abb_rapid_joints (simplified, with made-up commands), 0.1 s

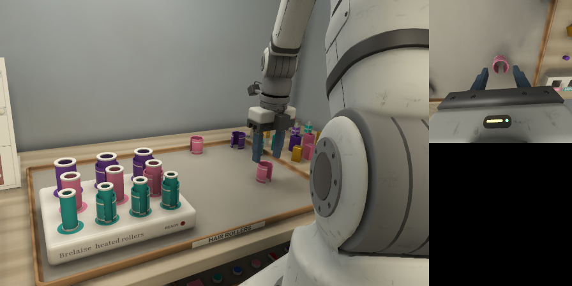R joints 40 33 111 0 35 -32, 439 -324 76, 1 -1 -100, -15 -99 1, 55. Torso joints 512. Camera -19 276 376, 69 -63 -35, -66 -75 7
MoveAbsJ [40.5,33.0,111.1,-0.2,35.2,-31.5], v10, fine, tool0;
g_MoveTo 55.1;
Set_torso [512.5];

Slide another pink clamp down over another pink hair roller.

MoveAbsJ [40.4,35.6,111.2,-0.2,32.7,-30.9], v150, fine, tool0;
